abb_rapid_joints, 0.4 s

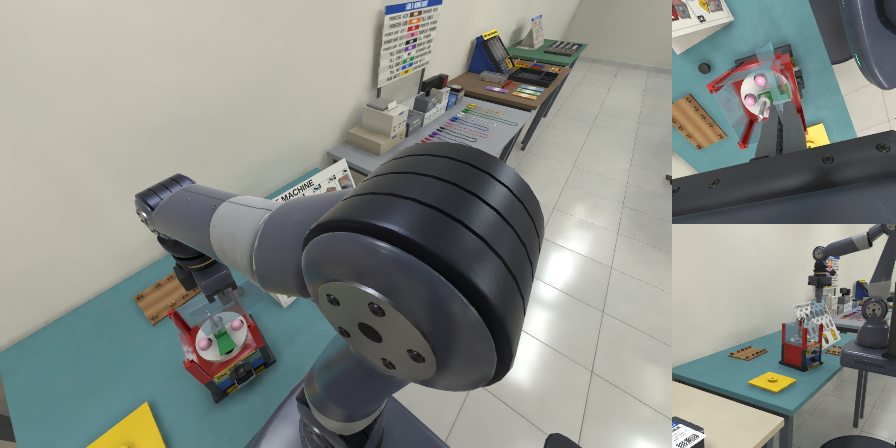R joints -6 -1 108 -1 74 106, 333 25 1104, 0 -1 -100, -98 18 0, 3. Torso joints 531. Base. Camera -6 92 1560, 47 -54 -70, -75 -66 0
MoveAbsJ [-5.5,-1.4,107.5,-0.5,74.1,106.3], vmax, fine, tool0;
g_MoveTo 2.9;
Set_torso [530.8];
Set_base [0.0,0.0,0.0];

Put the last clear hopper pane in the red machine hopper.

MoveAbsJ [-14.8,0.4,108.7,0.1,70.8,117.0], vmax, fine, tool0;
g_MoveTo 0.0;
Set_base [0.1,0.0,0.0];
